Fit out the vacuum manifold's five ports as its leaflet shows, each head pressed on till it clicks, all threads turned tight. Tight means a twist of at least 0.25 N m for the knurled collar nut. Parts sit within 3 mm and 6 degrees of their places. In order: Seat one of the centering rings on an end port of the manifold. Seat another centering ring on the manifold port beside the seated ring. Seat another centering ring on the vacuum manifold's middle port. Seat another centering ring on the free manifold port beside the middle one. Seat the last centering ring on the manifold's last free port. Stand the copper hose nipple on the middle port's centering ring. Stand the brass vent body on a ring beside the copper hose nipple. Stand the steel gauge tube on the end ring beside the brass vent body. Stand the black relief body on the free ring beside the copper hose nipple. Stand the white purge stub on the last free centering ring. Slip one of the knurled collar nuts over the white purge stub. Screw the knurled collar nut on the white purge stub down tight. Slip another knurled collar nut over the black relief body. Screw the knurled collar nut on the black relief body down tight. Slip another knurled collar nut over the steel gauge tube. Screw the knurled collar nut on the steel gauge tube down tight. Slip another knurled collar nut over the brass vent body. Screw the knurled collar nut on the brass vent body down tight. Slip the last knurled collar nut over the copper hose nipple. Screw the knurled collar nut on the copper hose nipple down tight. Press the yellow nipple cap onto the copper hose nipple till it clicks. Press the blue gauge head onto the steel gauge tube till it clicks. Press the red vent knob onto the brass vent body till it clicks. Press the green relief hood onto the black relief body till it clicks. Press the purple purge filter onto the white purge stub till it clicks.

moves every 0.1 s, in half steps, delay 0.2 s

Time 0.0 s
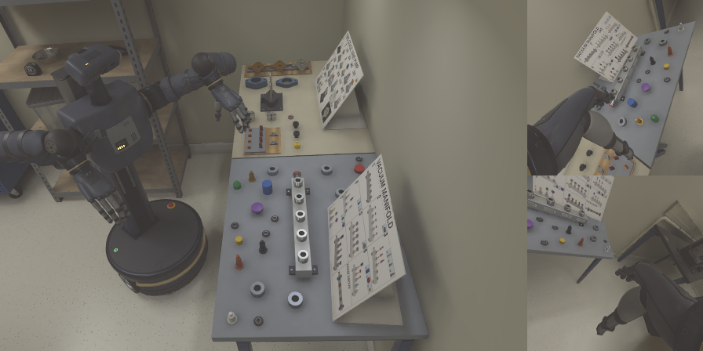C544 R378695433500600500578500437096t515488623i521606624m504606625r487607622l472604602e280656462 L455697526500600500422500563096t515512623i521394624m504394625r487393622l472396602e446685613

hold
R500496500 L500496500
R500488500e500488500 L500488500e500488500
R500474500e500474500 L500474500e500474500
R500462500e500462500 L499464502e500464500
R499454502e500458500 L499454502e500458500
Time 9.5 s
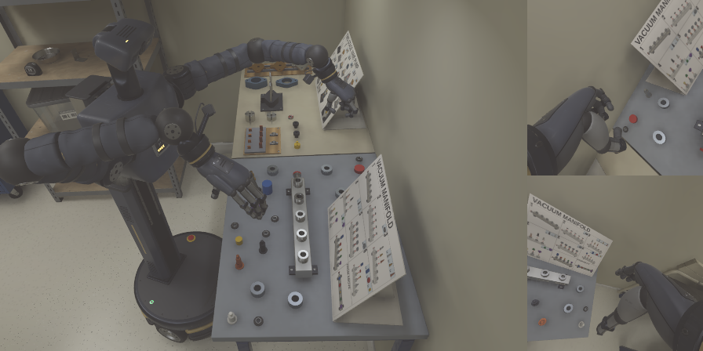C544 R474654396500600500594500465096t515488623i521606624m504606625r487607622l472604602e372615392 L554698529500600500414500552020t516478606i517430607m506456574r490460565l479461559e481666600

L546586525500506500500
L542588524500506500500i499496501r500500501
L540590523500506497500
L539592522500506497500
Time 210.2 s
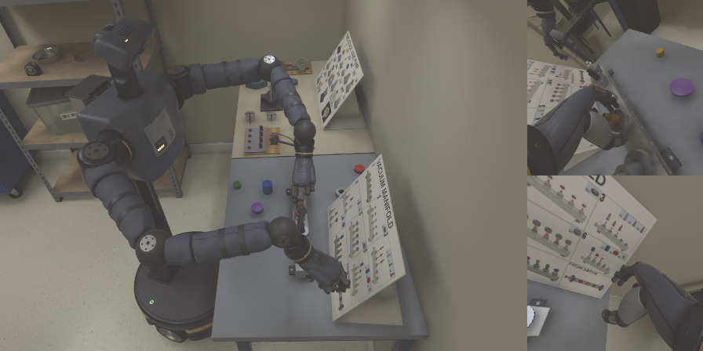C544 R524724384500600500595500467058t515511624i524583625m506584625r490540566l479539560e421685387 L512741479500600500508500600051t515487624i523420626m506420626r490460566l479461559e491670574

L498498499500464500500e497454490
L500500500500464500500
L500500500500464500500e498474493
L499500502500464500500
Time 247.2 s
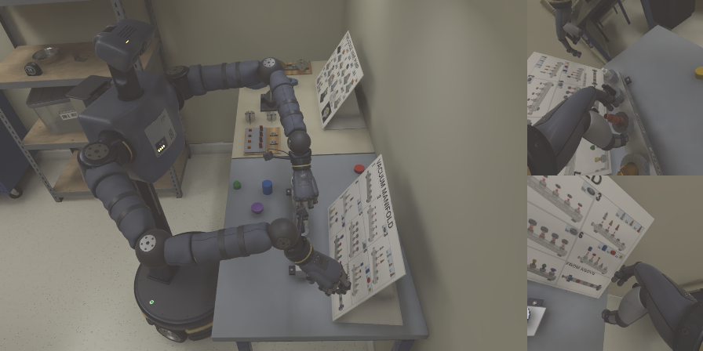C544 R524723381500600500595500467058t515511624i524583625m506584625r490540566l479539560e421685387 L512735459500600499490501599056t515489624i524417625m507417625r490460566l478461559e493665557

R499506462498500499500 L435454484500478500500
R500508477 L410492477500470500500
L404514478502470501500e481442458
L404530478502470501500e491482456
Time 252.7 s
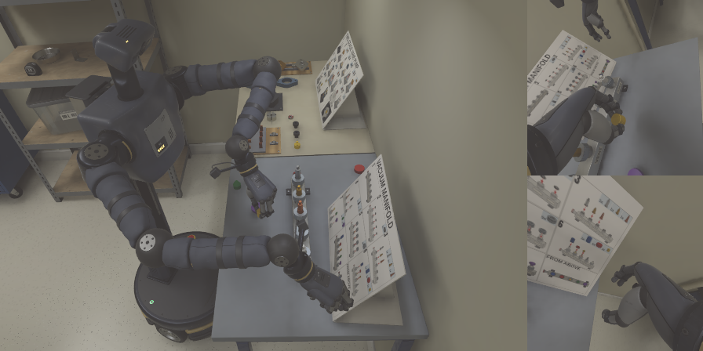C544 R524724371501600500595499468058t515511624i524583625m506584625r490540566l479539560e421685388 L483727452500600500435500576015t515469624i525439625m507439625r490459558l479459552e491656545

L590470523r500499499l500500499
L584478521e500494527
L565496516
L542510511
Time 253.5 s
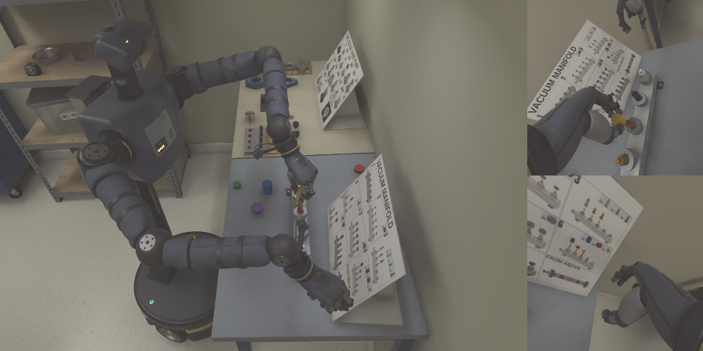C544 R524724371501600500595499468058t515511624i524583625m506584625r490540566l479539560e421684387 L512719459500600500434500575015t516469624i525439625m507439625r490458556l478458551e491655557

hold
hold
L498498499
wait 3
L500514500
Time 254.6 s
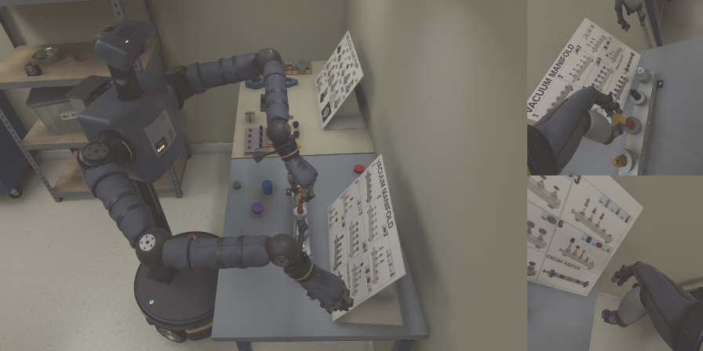C544 R524724371501600500595499468058t515511624i524583625m506584625r490540566l479539560e421685388 L512723459500600500434500575015t516469624i525439625m507439625r490458556l478458551e492656557

L500506500
L499506502
L499510502
L500514500
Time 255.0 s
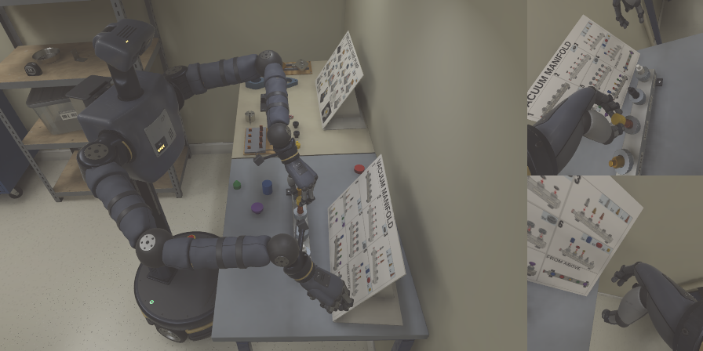C544 R524724371501600500595499468058t515511624i524583625m506584625r490540566l479539560e421684388 L512725459500600500434500575015t516469624i525439625m507439625r490458556l478458551e492658556

L500520500
L500522500
L500524500
hold
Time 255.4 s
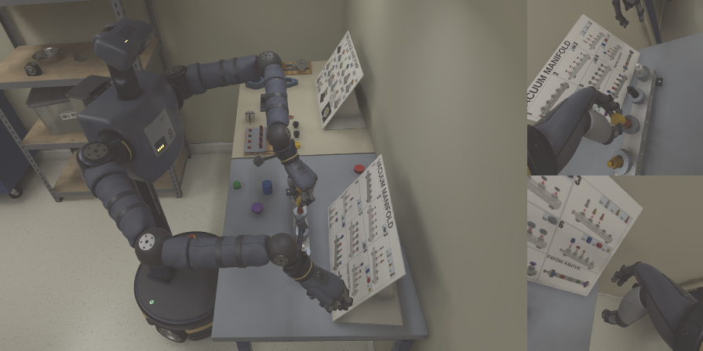C544 R523724371501600499595499468058t515511624i524583625m506584625r490540566l479539560e421684388 L512727459501600499434501575015t516469624i525439625m507439625r490458556l478458551e492659556

hold
L499510502
L499500502e498490499
L499494502
L499490502
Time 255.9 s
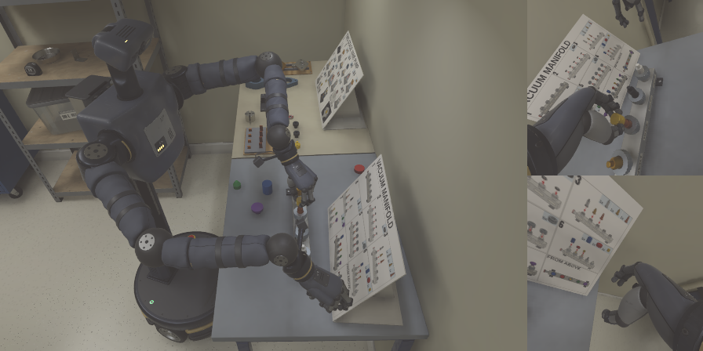C544 R523724371501600500595499468058t515511624i524583625m506584625r490540566l479539560e421685388 L512727459501600499434501575014t516469624i525440625m506439625r490458556l478458551e492660556

L499490502
hold
hold
R499480502 Lt501486496i498507498m500507497
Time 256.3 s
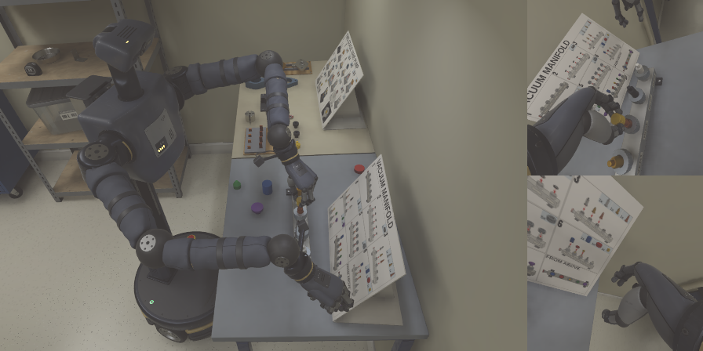C544 R524724371500600500595499468058t515511624i524583625m506584625r490540566l479539560e421685387 L512726459500600500434500575015t516469624i525439625m506439625r490458556l478458551e492658556

R499458502 L500490500t500499500i500501500m500501500
R499436502 Lt500501500i500499500m500498500
R497422500 Lt500502500i500497500m500497500
R497416500 Lt500503500i500496500m500496500
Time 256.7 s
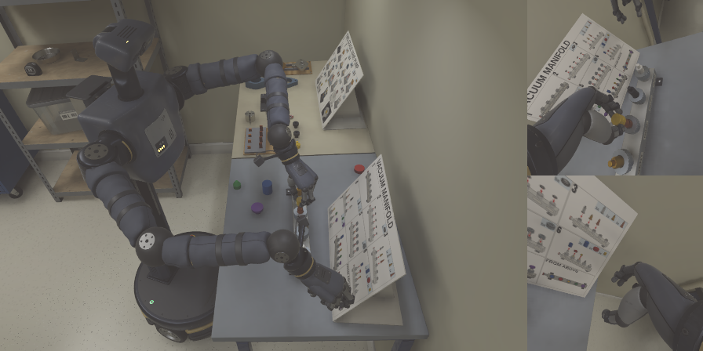C544 R524718371501600500595499468058t515511624i524583625m506584625r490540566l479539560e421683387 L513726459500600500434500575018t515471624i525438626m507438626r490458556l478458551e492658556

R499420502 L499498502t500507500i500492500m500492500r500501502l500501501
R502436501 L498478503t500514500i500485500m500485500r500503503l501503503
R500454500 L493456510500504500500i499487500r500501506l501502505
R499476502502500501500 L477456538500514500500r500500504
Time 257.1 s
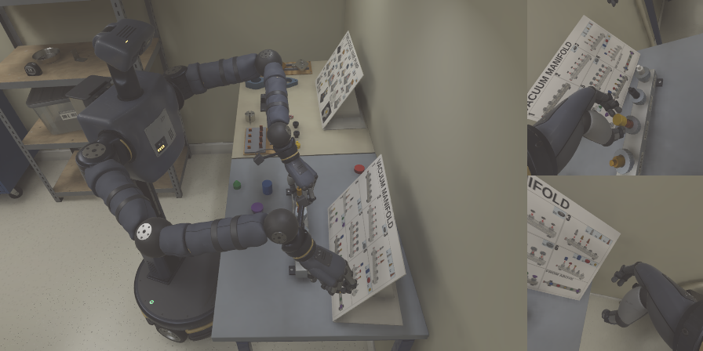C544 R524701371501600500595499468058t515511624i524583625m506584625r490540566l479539560e423675388 L512724459500600500434500575030t515476624i525432626m507431625r490459557l478459551e492657556

L457470568500522500500i499497500r500500503
L448492586500528500500r500500502l500500502e485492596
L444516591502530501500r500500502e482506597
L444532588500528503500r500500502l500500502e479518594
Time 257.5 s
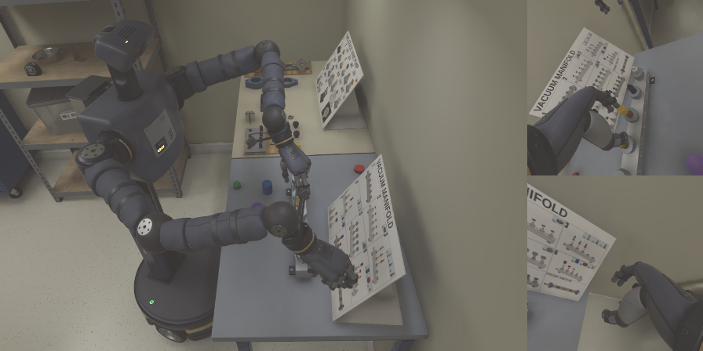C544 R524697371500600500595500468058t515511624i524583625m506584625r490540566l479539560e425672389 L506716469501600499444501583050t515486624i524421626m507420625r490460562l478461556e491654567

L446544585500528503500r500500502e476526589
L449554582502528501500r500500502l501500502e473532582
L452562577502526501500e472534574
L457572568500522500500r500500501e473536562
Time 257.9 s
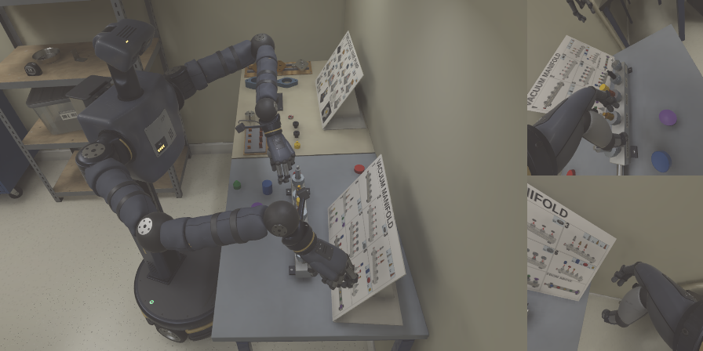C544 R524697371500600500595500468058t515511624i524583625m506584625r490540566l479539560e425672389 L494723488500600500463501593051t515486624i524420626m507420625r490460565l478461558e486657587

L461576558500520500500
L472568541502516501500
L485554524502510501500
L494530511
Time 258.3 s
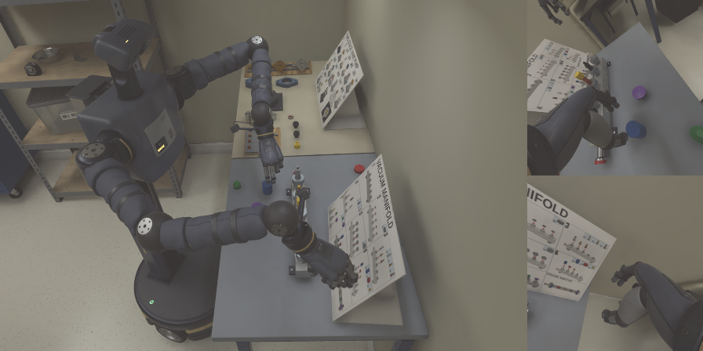C544 R524697372500600500595500468058t515511624i524583625m506584625r490540566l479539560e425672389 L485739502501600500478500598051t515486624i524420626m507420625r490460566l479461559e480665601

L499510502
hold
hold
hold
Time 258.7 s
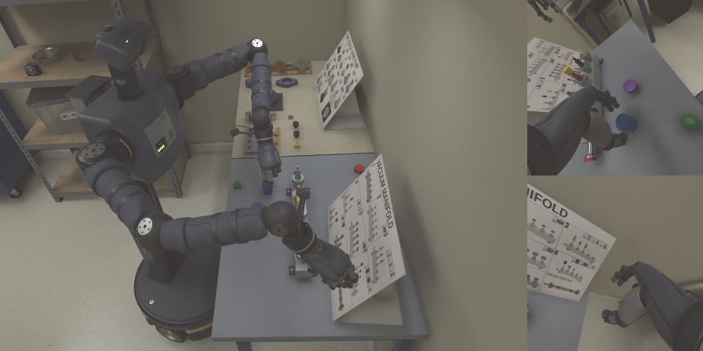C544 R524697371500600500595500468058t515511624i524583625m506584625r490540566l479539560e425672389 L484745504500600500481500598051t515486624i524420626m507420625r490460566l479461559e479668603

hold
L500512500
L500526500
L500534500
L502532501
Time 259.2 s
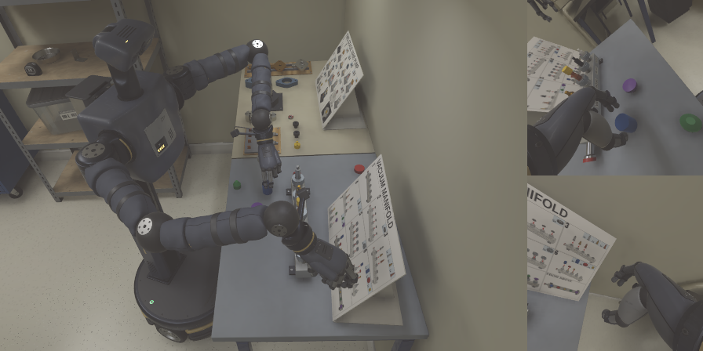C544 R524697371500600500595500468058t515511624i524583625m506584625r490540566l479539560e425672389 L484746504500600500481500598051t515486624i524420626m507420625r490460566l479461559e479669603

L502526501499500502500
L500516500
L497508500
hold
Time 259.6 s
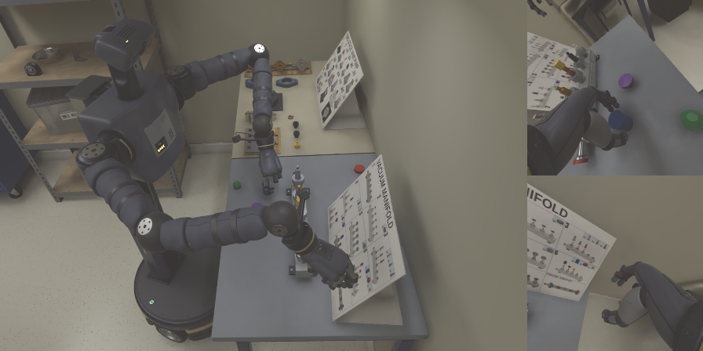C544 R524697371500600500595500468058t515511624i524583625m506584625r490540566l479539560e425672389 L484753504499600500481500598051t515486624i524420626m507420625r490460566l479461559e480672602

L500500500
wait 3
Lt500495500i500505500m500505500
hold
Lt500495500i500506500m500505500
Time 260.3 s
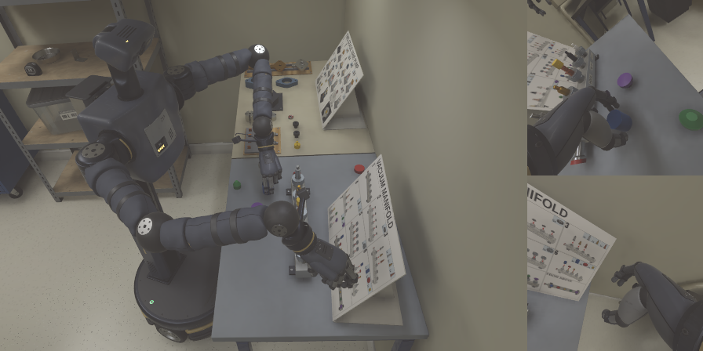C544 R524697371500600500595500468058t515511624i524583625m506584625r490540566l479539560e425672389 L484753504499600500481500598051t515486624i524421626m507421625r490460566l479461559e480673602

Lt500496500i500506500m500505500
Lt500496500i500506500m500505500
Li500506500m500505500
Lt499496500i500506500m500505500
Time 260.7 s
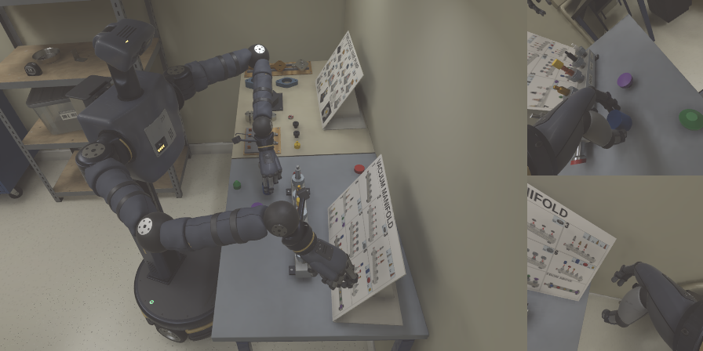C544 R524697371500600500595500468058t515511624i524583625m506584625r490540566l479539560e425672389 L484753504499600500481500598037t516480624i524429626m507428625r490460566l479461559e480673602

Lt500499500i500502500m500501500
Lt501488498i499505498m499505498r500500499l500500499
Lt502477494i498510497m499509496r500500497l500500497
Lt503470491i498514496m499513495
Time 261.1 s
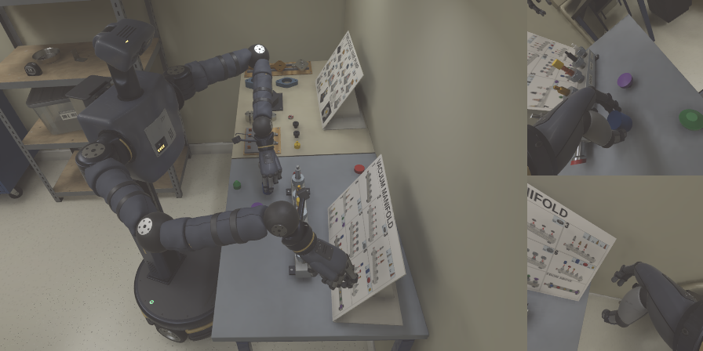C544 R524697371500600500595500468058t515511624i524583625m506584625r490540566l479539560e425672389 L484753504500600500481500598034t515480625i524432626m507431626r490460566l479461559e480673602

Lt502472491r500500497l501500497
L500492500t502472491i498516495m500514495r500500497l501499498
L500478500l501499498
L504456501r500500497l500500498
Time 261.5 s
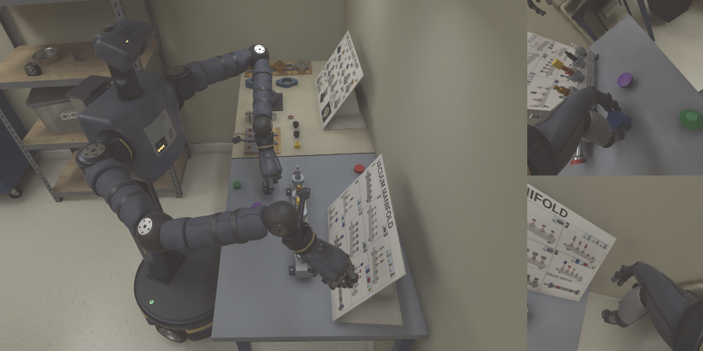C544 R524697371500600500595500468058t515511624i524583625m506584625r490540566l479539560e425672389 L484753504499600500481500598030t515477624i524432626m506431625r490460562l479461556e480673602

L511436498e494460508
L518420496r500499497l500500498e494452505
L525414494e492454507
L533412492e493460502
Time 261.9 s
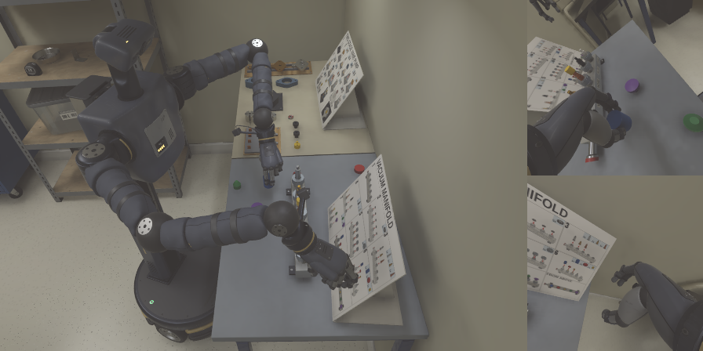C544 R524697371500600500595500468058t515511624i524583625m506584625r490540566l479539560e425672389 L486742504500600500481500598030t515477624i524432625m506431625r490460559l479460554e479668603

L540414493r500499498l500499499e494464501
R500498500 L546418492
L556426489
L564440488r499499499l500499499
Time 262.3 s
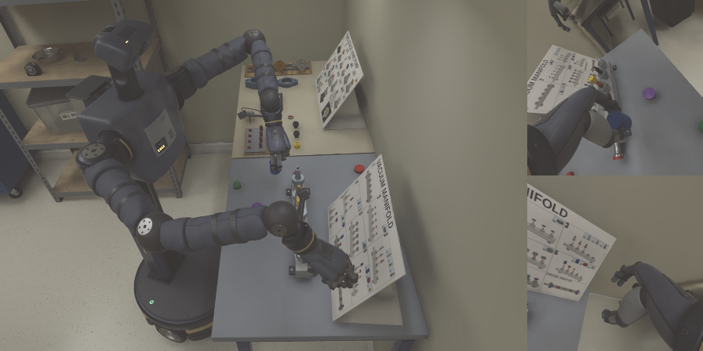C544 R524697371500600500595500468058t515511624i524583625m506584625r490540566l479539560e425672389 L494723503500600500481500598030t515477624i524432625m506431625r490459557l479460552e478659604

L572456487
L564480488
L546506492
L525514496
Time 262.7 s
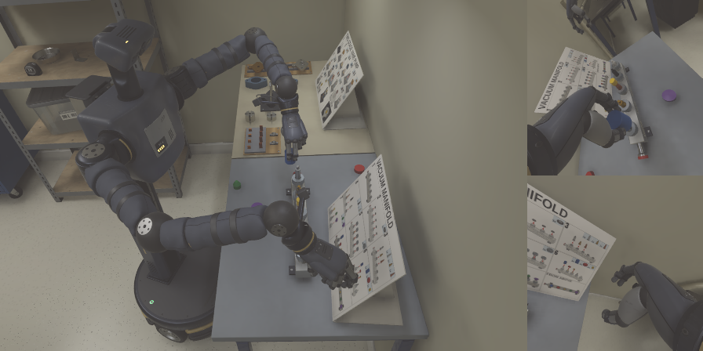C544 R524696371500600500595500468058t515511624i524583625m506584625r490540566l479539560e425672389 L508711500499600500481500598030t515477624i524432625m506431625r490458556l478458551e480656600

L508508499
hold
L500500500
Le500490497
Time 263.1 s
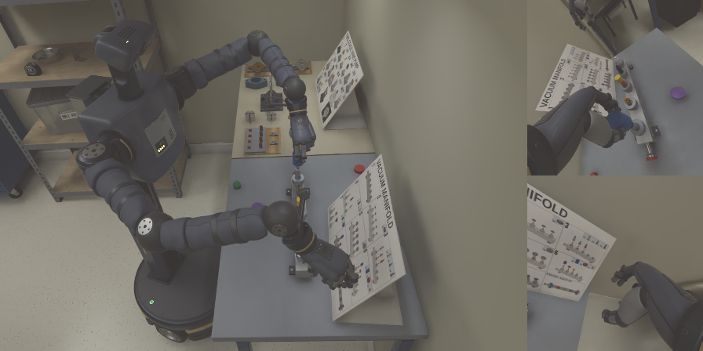C544 R524697371500600500595500468058t515511624i524583625m506584625r490540566l479539560e425672389 L513713499499600500481500598030t515477624i524432625m506431625r490458556l478458551e482657597

hold
hold
hold
L497512500
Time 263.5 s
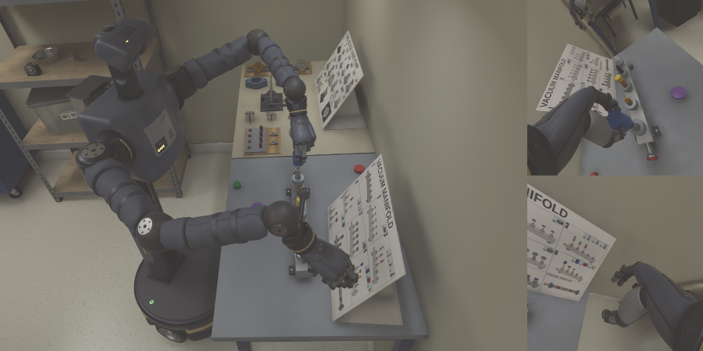C544 R524697371500600500595500468058t515511624i524583625m506584625r490540566l479539560e425671389 L513714499499600500481500598030t515477624i524432625m506431625r490458556l478458551e482656596

L496524499
L497526500501500498500
L500520500
L497512500
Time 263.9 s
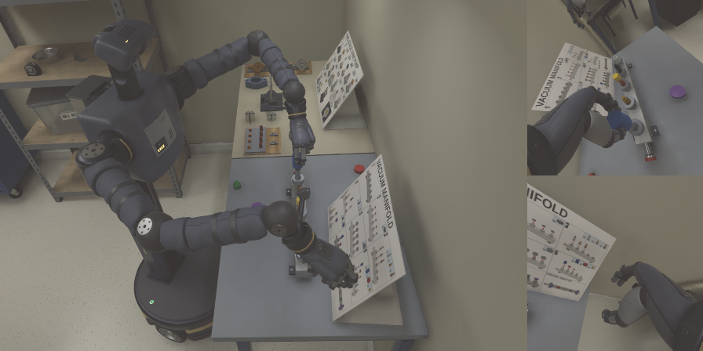C544 R524697371500600500595500468058t515511624i524583625m506584625r490540566l479539560e425672389 L513717499500600500481500598030t515477624i524432625m506431625r490458556l478458551e482657596

R500500500 L499510502
L500512500
L500518500
L499522502
